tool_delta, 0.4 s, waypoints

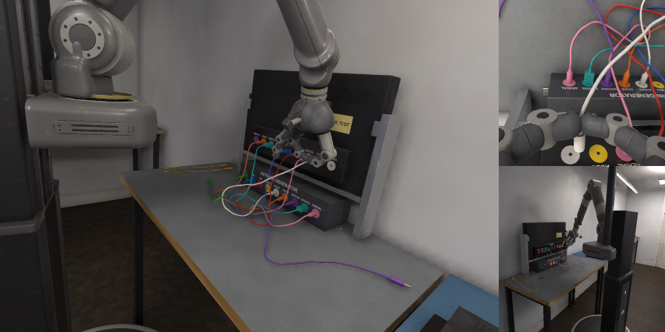R 180 178 707, 15 95 27, -65 -11 75, 0, tips 0 -12 158, 30 94 177, 0 7 161, -30 103 173. Base. Camera 391, 3 28 96, 99 -11 0

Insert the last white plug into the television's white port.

R487494523501499500500t500519486i500499500m500470476r500504497 B500500500
